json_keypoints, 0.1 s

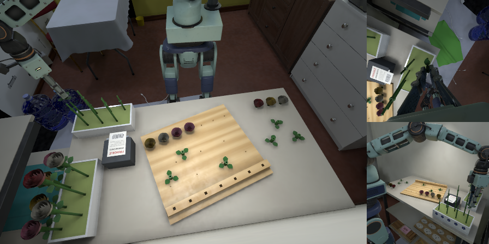R 409 -543 1008, 0 0 -100, -70 -72 0, 12. Base. Camera 904 -18 1524, -53 -3 -85, 2 100 -5
{"arm": {"points": [408.7, -542.6, 1128.2, 419.9, -531.4, 1008.2, 397.5, -554.5, 1008.2]}, "base": [0.0, 0.0, 0.000]}

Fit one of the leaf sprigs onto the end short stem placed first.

{"arm": {"points": [409.9, -541.8, 1127.2, 420.8, -531.2, 1007.2, 399.2, -553.5, 1007.3]}, "base": [-0.2, -0.2, 0.000]}
